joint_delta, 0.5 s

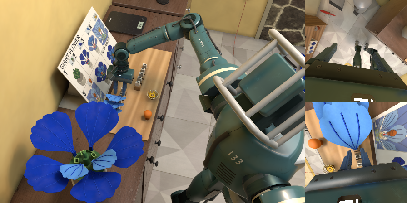R joints 76 93 -100 90 104 -62 -74, 344 -538 83, 9 19 -98, 90 -43 0, 26. L joints 105 56 -90 113 -78 98 -122, 407 235 298, 0 0 -100, 0 -100 0, 110. Torso joints 437. Base. Camera 467 447 1242, -17 -61 -78, -98 21 5

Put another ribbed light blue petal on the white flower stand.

R473479480478513544485500 B500500500
